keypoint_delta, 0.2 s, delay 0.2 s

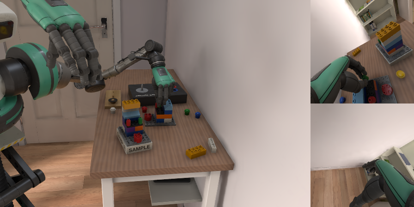R -148 151 462, 0 100 0, 85 0 -53, 96, tips 15 -12 123, 21 106 124, 4 106 125, -13 107 122, -28 104 102. L 32 435 942, 0 100 -1, -40 1 92, 8, tips 15 -36 124, 24 -60 125, 7 -57 126, -10 -43 56, -22 -42 51. Base. Camera 537, 2 43 90, 100 -4 0

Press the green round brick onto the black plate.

R500501500 L498512504504500495497500509t500488496i499505498m499506498r500500500l501500500 B500500500
